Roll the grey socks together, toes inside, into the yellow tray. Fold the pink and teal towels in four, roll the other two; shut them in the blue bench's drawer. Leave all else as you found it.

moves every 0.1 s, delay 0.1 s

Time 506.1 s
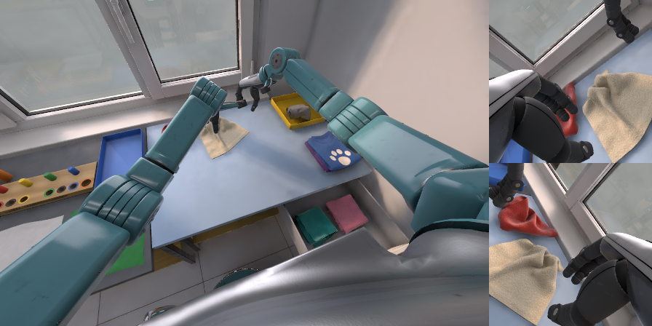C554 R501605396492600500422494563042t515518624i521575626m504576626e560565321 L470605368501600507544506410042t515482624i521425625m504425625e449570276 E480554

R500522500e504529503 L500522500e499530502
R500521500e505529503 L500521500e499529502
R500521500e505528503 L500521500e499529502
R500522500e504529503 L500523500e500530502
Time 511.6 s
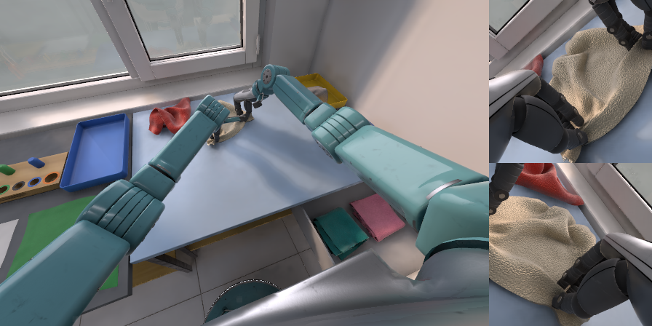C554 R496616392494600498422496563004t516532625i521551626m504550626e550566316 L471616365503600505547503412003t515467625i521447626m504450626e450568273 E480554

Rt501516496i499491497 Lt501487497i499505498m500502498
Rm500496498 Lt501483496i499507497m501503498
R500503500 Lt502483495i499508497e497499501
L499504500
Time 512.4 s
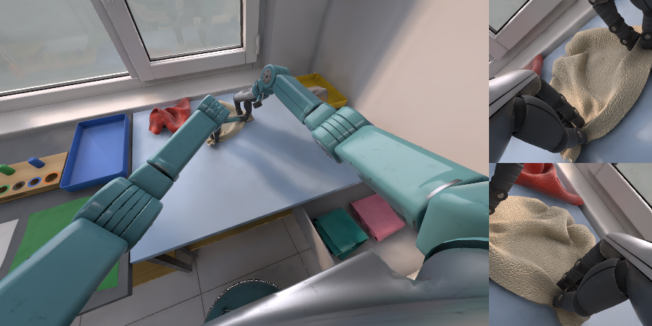C554 R496616392494600498422496563003t516533625i521550626m504552626e550566316 L471616365503600505547503412001t515466625i521449626m505450626e449567274 E480554

R499503501
L499504501e498497502
Le497496503
R499503501 L498504501
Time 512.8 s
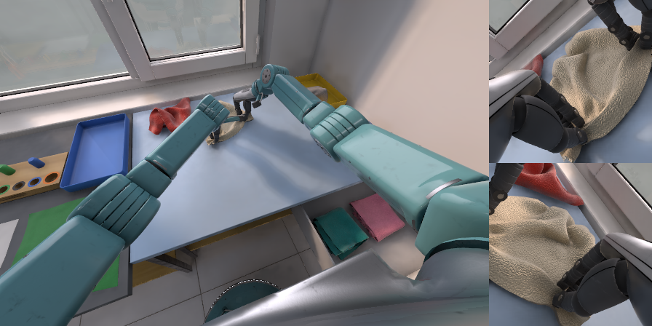C554 R495617393494600498422496563003t516533625i521551626m504552626e549565316 L471616365503600505547503412001t515466625i521449626m505450626e448566275 E480554

L498504501
hold
R499503501 L499504501e499496502
L498504501e498495503
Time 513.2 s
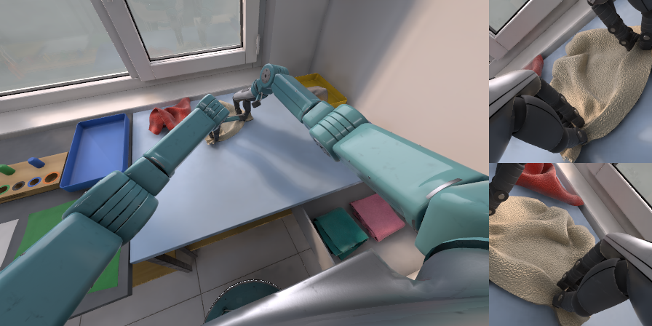C554 R495616393494600498422496563003t516533625i521551626m504552626e548565316 L471616365503600505547503412001t515466625i521449626m505450626e448565275 E480554

R499503501 L498504502e499496502
Le499498501
R499503501 L499504501
hold
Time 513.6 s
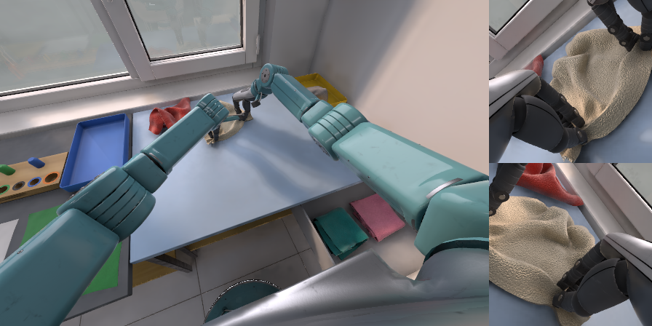C554 R495616393494600498422496563003t516533625i521551626m504552626e547564317 L470616366503600505547503412001t515466625i521449626m505450626e447562276 E480554

hold
hold
R501495498499501500500 L499496499e492498500
R502486495500502500500 L499487497500500500500e485496501
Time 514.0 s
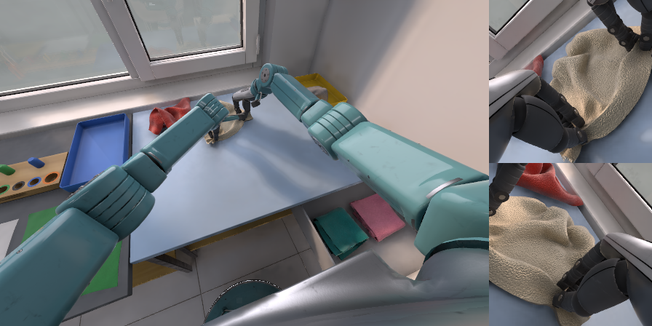C554 R495616393494600498422496563003t516533625i521551626m504552626e547564317 L470616366503600505547503412001t515466625i521449626m505450626e447562276 E480554

R504473493500503501500 L499476495501501499500e477491503
R505464490500504502500 L500467493502502499500e473484505
R505461488500504502500 L499464492501502500500e473478504
R504464484500505502500 L499464490501502500500e475476504
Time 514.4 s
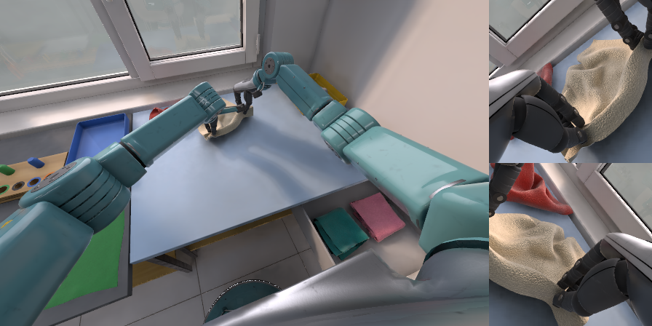C554 R496604390492600499425495567003t515534625i521551626m504552626e555566316 L470605364504600507545505411001t515465625i521448626m505450626e438559277 E480554

R504465481500505501500 L498465487501502500500e473474503
R504466477499506501500t501515496 L497467483500503500500e474477501
R504468475499506501500 L496469482500503499500e476483498
R503469474500506501500 L497468481500503499500
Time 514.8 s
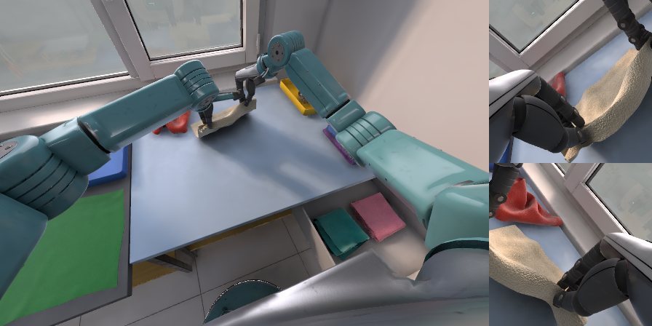C554 R498589381490600500431494572002t515534625i521551626m504552626e564568315 L469591357504600508542506410001t515465625i521448626m505450626e427548278 E480554

R503469473500506501500t501515495m500495498 L497469480
R503470473499507501500 L496469480500502500500
R502472471499507501500 L495471478500503500500
R500475468499507501500 L494472476500503499500
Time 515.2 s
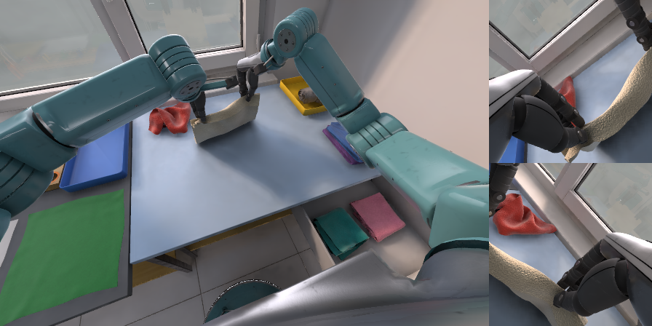C554 R499576370489599501439492579002t515534625i521551626m504552626e569568314 L467578349505599509539507408001t515465625i521448626m505450626e419544277 E480554

R499479465499507500500 L492477473500503499500
R498483464499507500500 L491480471500504500500e476492490
R496486462499507500500 L490483469500505500500e475492488
R496487461499508500500 L489485468500504499500
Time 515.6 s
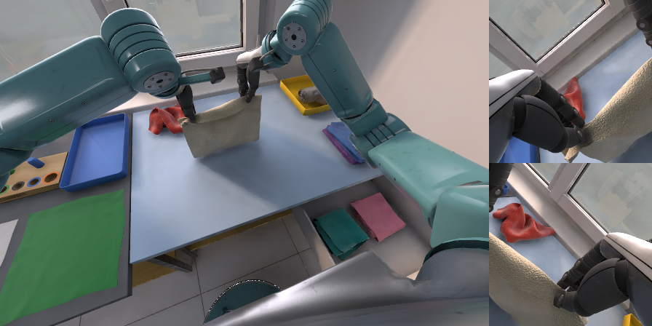C554 R499568355488599502448492585002t515534625i521551626m504551626e571568314 L464568337506599510534508406001t515465625i521448626m505450626e409540273 E480554

R497487461499508500500e498492504 L490487467499504499500
R498489461499506500500e504484507 L493490466499504499500
R502493461498505500500e509481507 L498493465
R506497462e512482505 L502497465498502500500e490493493
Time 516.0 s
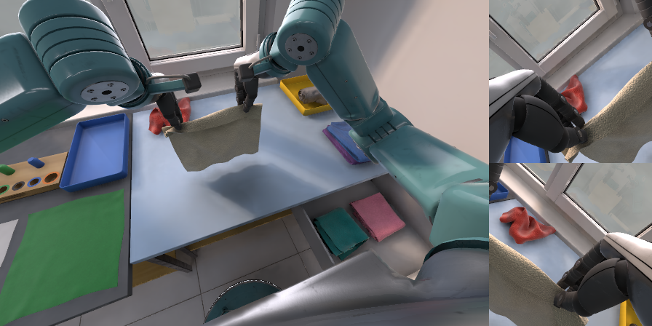C554 R498563338487599503457492590002t514534625i521551626m504552626e570565315 L461563323508599510529507405001t515465625i521448626m505450626e400539268 E480554

R508500469498501499500e513484504 L505500472e493487496
R508501478498501499500e511486502 L505501480498500500500e497490498
R504501489e507492501 L503502490e500496500
L501501497
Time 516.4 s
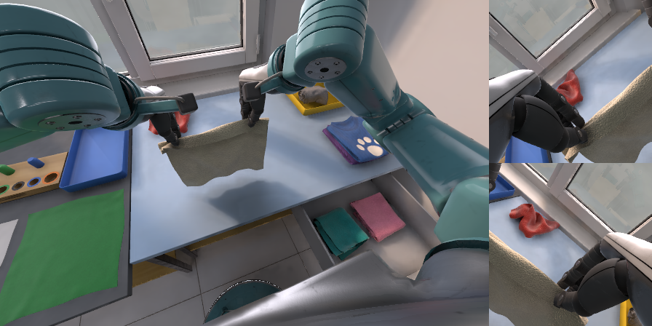C554 R501563326487599502460493591002t514534625i521551626m504552626e575559317 L462563312508599508528506404001t516465625i521448626m505450626e397535266 E480554

R500501500
hold
hold
hold
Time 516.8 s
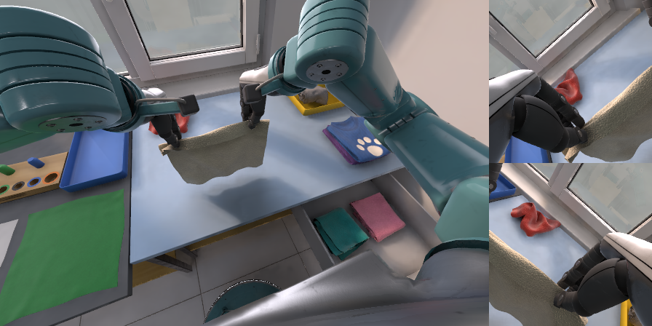C554 R501563326488599501460494591002t514534625i521551626m504552626e576558317 L463563312508599508528505404001t516465625i521448626m505450626e397535266 E480554

hold
hold
hold
hold
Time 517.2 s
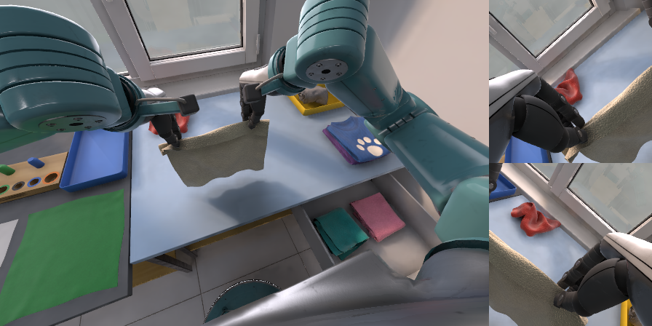C554 R501563326488599501459494591002t514534625i521551626m504552626e576558317 L463563312508599508528505404001t516465625i521448626m505450626e397535266 E480554

hold
hold
hold
hold
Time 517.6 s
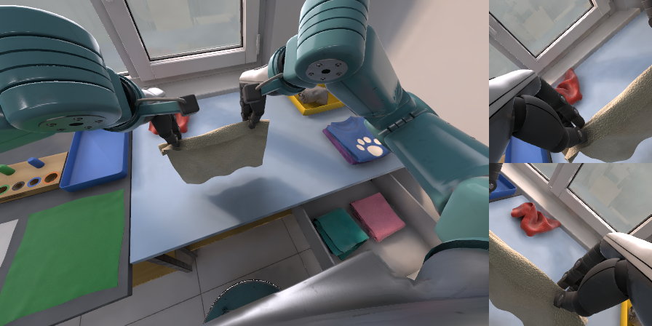C554 R501563326488599501459494591002t514534625i521551626m504552626e576558317 L463563312508599508528505404001t516465625i521448626m505450626e397535266 E480554

hold
hold
hold
hold
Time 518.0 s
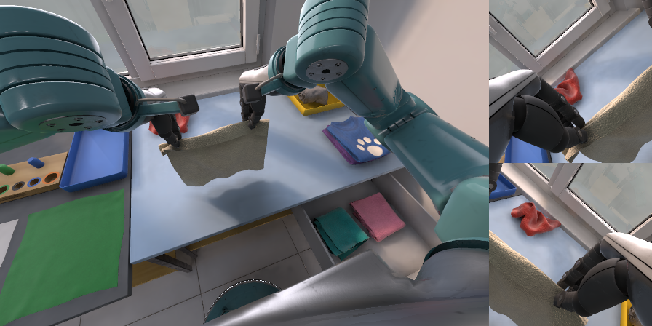C554 R501563326488599501459494591002t514534625i521551626m504552626e576558317 L463563312508599508528505404001t516465625i521448626m505450626e397535266 E480554

hold
hold
hold
hold
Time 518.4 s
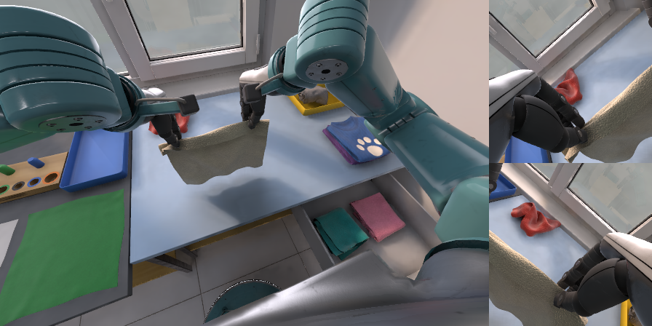C554 R501563326488599501459494591002t514534625i521551626m504552626e576558317 L463563312508599508528505404001t516465625i521448626m505450626e397535266 E480554

hold
hold
hold
R502501494499500500500e505495501 L502502494499500499500e498494499
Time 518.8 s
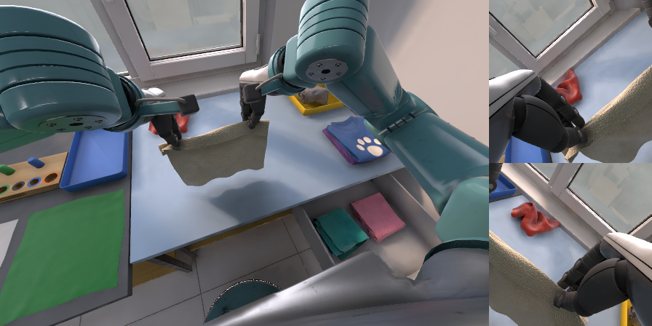C554 R501563326488599501459494591002t514534625i521551626m504552626e576558317 L463563312508599508528505404001t516465625i521448626m505450626e397535266 E480554

R505504488498500499500e510490501 L504504487498500499500e498490498
R507508481497500498500e513486500 L507507480497500499500e499490499
R508512479496500498500e515485499 L508512479496500499500e499489499
R504518491496500498500e516488498 L503519491495500499500e498497499
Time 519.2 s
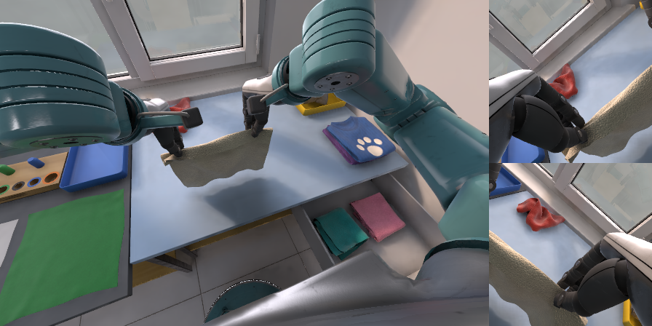C554 R503566320489599498459498591002t514534625i521551626m504552626e579554317 L465566306510599505528502404001t516465625i521448626m505450626e397532265 E480554

R498523507496499498500e514491497 L497523507496500499500
R493523519496500499500e508498497 L493523519497500499500
R492521524497500499500 L491520524497501499500
R491520526498500499500 L490519526
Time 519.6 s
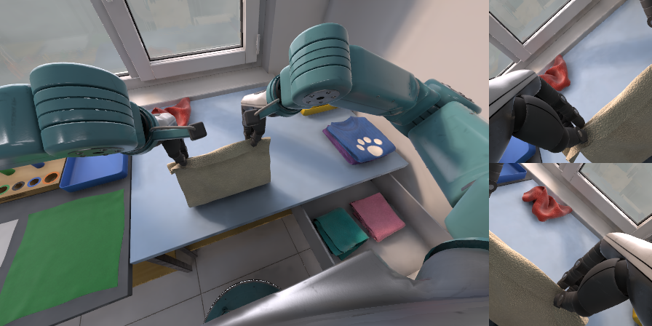C554 R502574323492599492459504591002t514534625i521551626m504551626e584551316 L464575309511599499528496404001t516465625i521448626m505450626e396534265 E480554

R491520526498500499500 L490519526498500499500e500516499
R491520526498500500500 L490520525498500499500e501517500
R491520525498500500500 L490520525498500500500
R491520526499500499500 L490520526499500500500
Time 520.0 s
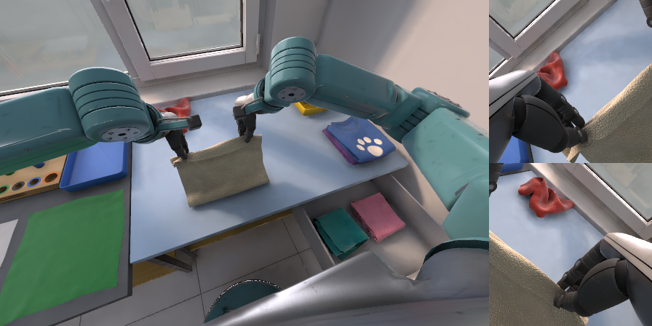C554 R498582333493599489459507591002t514534625i521551626m504551626e582554316 L460583319512599495528492404001t516465625i521448626m505450626e396540264 E480554

R491521526499500499500 L490520526499500499500
R491521525498500499500 L490520525498500499500
R491521525498500499500 L490520525498500500500
R491521525498500499500 L491521525498500500500
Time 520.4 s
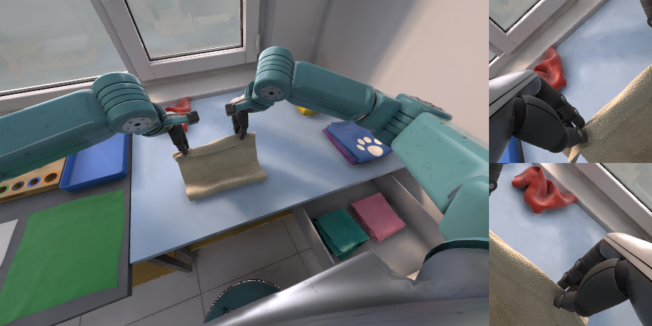C554 R494591344495599486459511591002t514534625i521551626m504551626e578557316 L456591330513599492528489405001t516465625i521448626m505450626e397544265 E480554

R491522525498500499500 L491521525498500499500
R492522525498500499500 L491521525497500499500
R492521524498500499500 L490520524497500499500
R493517520498500499500 L492517520e511504506
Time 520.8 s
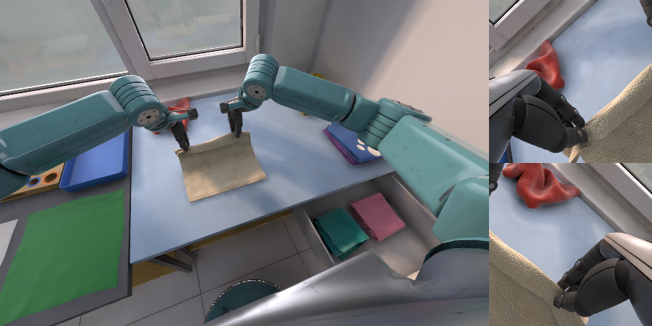C554 R491599354496598482459515590002t514534625i521551626m504551626e572560317 L453600340514598487528484405001t516465625i521448626m505450626e402548268 E480554

R495513515498500499500 L494513515499500499500
R497507508 L496506508
R499503503
L499500501
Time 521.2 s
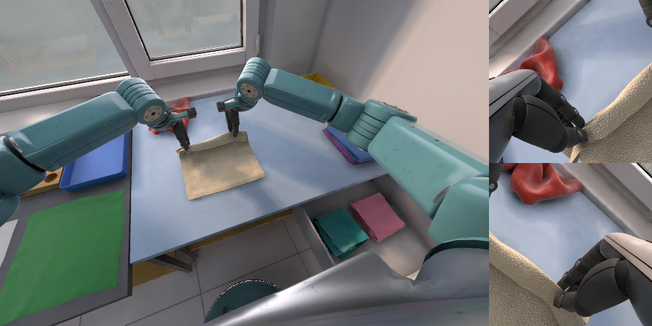C554 R489604359497598480460518590002t514534625i521551626m504551626e567561317 L451604345515598486527482406001t516465625i521448626m505450626e406549269 E480554

hold
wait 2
R501502500504500501500 L500502499503500502500
R501505500507501502500 L500505499507499504500
R501508499511501503500 L501508499511499505500
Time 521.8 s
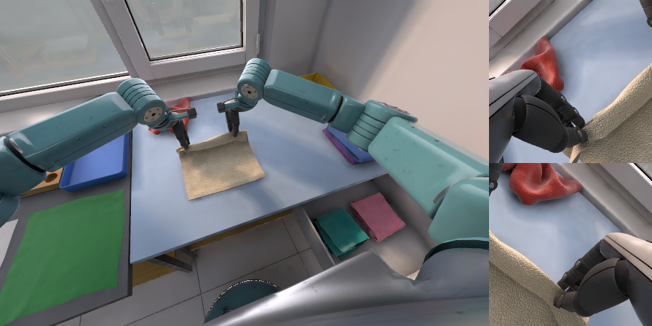C554 R489604359497598482460515590002t514534625i521551626m504551626e568562317 L451605345514598488528484405001t516465625i521448626m505450626e405550269 E480554

R501509499515501504500 L501509499514499506500
R502510498516501505500 L502510498515499507500
R503509496516500506500 L502509496515499506500
R503509495516500506500 L502509494516500505500e494511492
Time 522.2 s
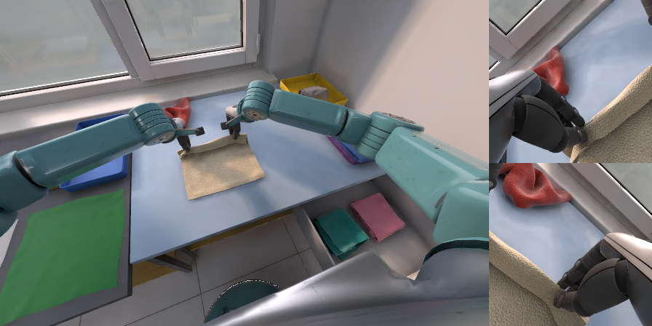C554 R489608359491600501461495592002t514534625i521551626m504551626e573566314 L451608345505600506530505405000t516464625i521448626m505450626e403554267 E480554

R503509493516500506500 L502509493516500505500
R503508492515500507500 L502508493516500505500
R504508492515500507500 L503508492516500505500
R504507491516500507500 L503507490516500505500
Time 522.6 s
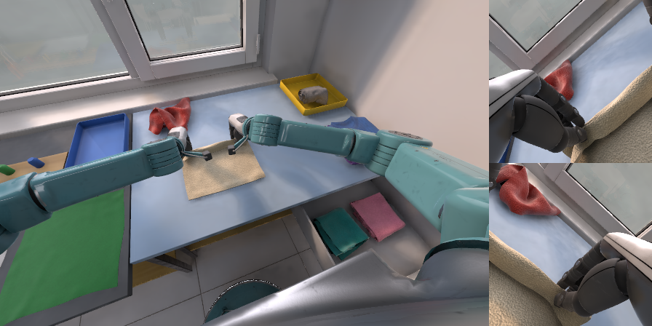C554 R490611357482595524462471588002t514534625i521551626m503552626e580573308 L452612343498596529529528408000t516464625i521448626m505450626e401559263 E480554

R504506489516500506500 L503507488516500506500
R505506487515500506500e511515482 L504506487516500505500e502516493
R505507486514500506500e510514482 L505506486515500504500
R505506488511500505500 L505505488511500504500
